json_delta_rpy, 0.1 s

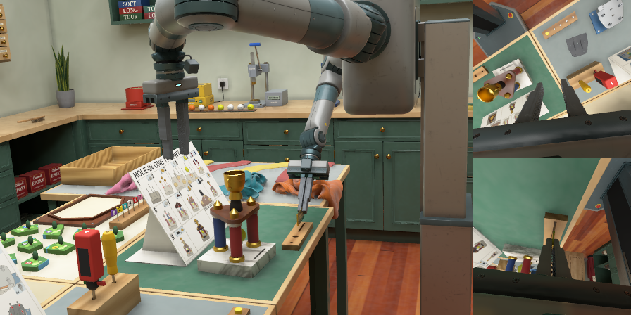R 305 -170 67, 0 70 -71, -100 -1 0, 3. L 462 360 368, 0 0 -100, 36 93 0, 39. Base. Camera -126 1547 642, 34 -91 -22, -94 -34 -6

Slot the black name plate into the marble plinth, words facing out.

{"right": {"position": {"x": 1.4, "y": 19.9, "z": 17.5}, "rotation": {"roll": 0.3, "pitch": 0.3, "yaw": -1.2}, "grip": 0.00}, "left": {"position": {"x": -0.4, "y": -0.3, "z": 0.3}}}
